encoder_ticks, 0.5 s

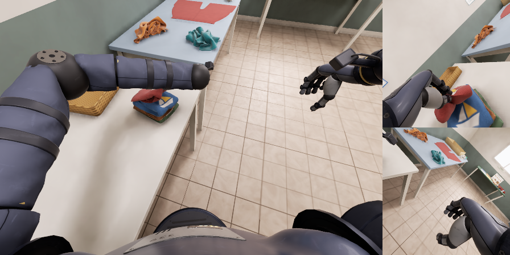R joints 129 94 -109 132 -105 80 -134, 414 -377 243, 0 0 -100, 99 -13 0, 51, tips 15 14 124, 21 79 125, 4 79 125, -12 80 121, -28 82 109. L joints 93 4 -108 82 41 -110 114, 625 69 157, 28 39 -88, -67 -57 -47, 0, tips 13 -40 125, 22 -52 126, 4 -54 127, -13 -47 122, -28 -49 109. Torso joints 656. Base. Head -5 55. Camera 122 -6 557, 57 -5 -82, -9 -100 0
3515,3121,804,3554,850,2961,522,51,15,14,124,21,79,125,4,79,125,-12,80,121,-28,82,109,3106,2093,824,2978,2513,792,3347,0,13,-40,125,22,-52,126,4,-54,127,-13,-47,122,-28,-49,109,656,0,0,2048,1992,2673

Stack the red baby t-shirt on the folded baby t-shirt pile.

3514,3122,803,3555,848,2959,523,51,15,14,124,21,80,125,4,80,125,-12,80,121,-28,82,109,3061,2055,806,2967,2506,739,3430,0,18,-62,116,20,-39,121,5,-46,122,-13,-47,122,-28,-49,109,658,0,0,2048,1991,2673
